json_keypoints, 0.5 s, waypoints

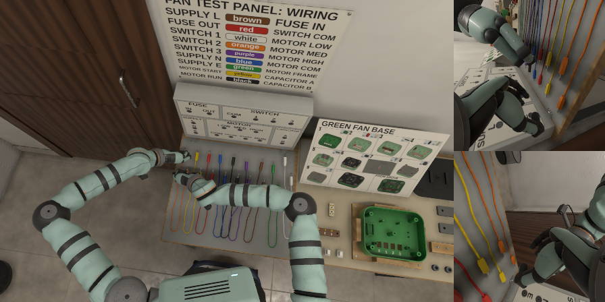R 521 182 81, 64 1 -77, -3 100 -1, 21, tips 14 15 91, 14 61 92, 5 37 62. L 595 225 80, 64 0 -77, 1 100 0, 21, tips 14 -15 91, 14 -61 92, 5 -37 62. Base. Camera 223 -11 1146, 35 5 -93, 14 -99 0
{"right": {"points": [443.7, 180.8, 173.0, 521.4, 161.3, 81.3, 520.2, 202.8, 80.8], "thumb": [13.6, 15.0, 90.9], "index": [14.0, 61.1, 91.9], "middle": [5.4, 37.0, 62.4]}, "left": {"points": [518.5, 225.2, 172.8, 595.1, 245.7, 80.4, 594.7, 204.3, 80.2], "thumb": [13.6, -15.0, 90.9], "index": [13.7, -60.8, 91.9], "middle": [5.2, -36.9, 62.3]}, "base": [0.0, 0.0, 0.000]}

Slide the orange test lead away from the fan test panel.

{"right": {"points": [458.7, 196.3, 149.5, 536.8, 182.4, 57.9, 535.5, 216.1, 57.9], "thumb": [14.0, 20.1, 89.9], "index": [14.7, 55.6, 91.4], "middle": [5.4, 36.0, 62.4]}, "left": {"points": [542.6, 219.9, 147.7, 619.7, 236.5, 55.7, 619.5, 202.7, 55.6], "thumb": [14.1, -20.0, 89.9], "index": [14.3, -55.5, 91.3], "middle": [5.3, -36.4, 62.6]}, "base": [-0.1, 0.1, 0.000]}
